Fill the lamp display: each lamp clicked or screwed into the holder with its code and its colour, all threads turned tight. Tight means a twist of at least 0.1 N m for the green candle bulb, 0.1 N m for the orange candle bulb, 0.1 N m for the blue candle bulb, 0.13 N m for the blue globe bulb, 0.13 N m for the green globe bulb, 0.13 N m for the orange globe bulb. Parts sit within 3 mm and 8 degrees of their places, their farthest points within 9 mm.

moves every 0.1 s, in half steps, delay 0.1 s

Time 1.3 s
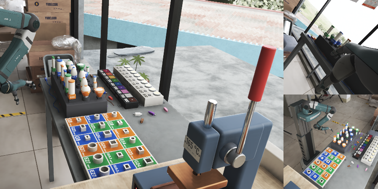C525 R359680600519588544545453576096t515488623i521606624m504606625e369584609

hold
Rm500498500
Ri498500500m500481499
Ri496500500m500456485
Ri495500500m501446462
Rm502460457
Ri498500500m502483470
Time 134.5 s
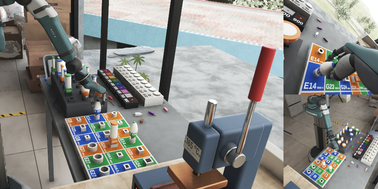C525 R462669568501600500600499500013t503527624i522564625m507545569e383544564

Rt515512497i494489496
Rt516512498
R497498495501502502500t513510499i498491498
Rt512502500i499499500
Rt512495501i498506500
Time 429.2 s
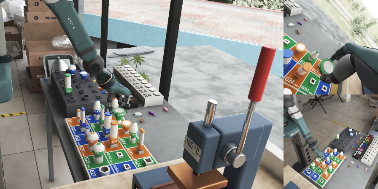C525 R494638500500600500593500537031t515515624i514577625m506545563e423513466

B524500499
B518500500
B513500500
B508500500
hold
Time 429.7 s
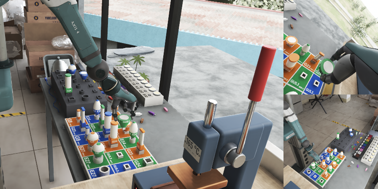C525 R498638490500600500593500537031t515515624i514577625m506545563e427513457

hold
hold
hold
hold
R498520505
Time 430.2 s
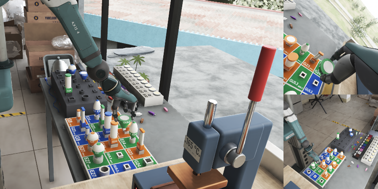C525 R499638490500600500593500537031t515515624i514577625m506545563e427513457

R493542513500498500500
R491568521500496500500
R492584523500494500500
R494590517
R494586510
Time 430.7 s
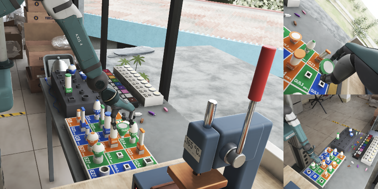C525 R497654494500600500592500540031t515515624i514577625m506545563e433526463

R497574504
R498558501
R500540500
R500526500
R499512498
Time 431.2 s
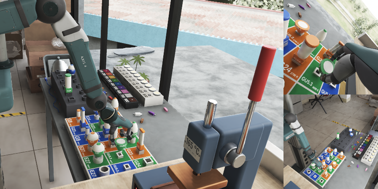C525 R497671495500600500592500540031t515515624i514577625m506545563e438538465

Rt500515498i502485498
hold
hold
hold
R498504501
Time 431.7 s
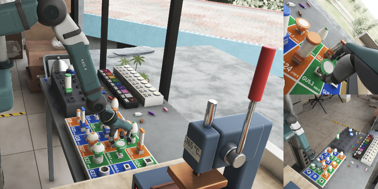C525 R497671495500600500592500540031t515515624i515577625m506545563e438539465

R498508501
R500510500
R501508502
R500508500
R500510500
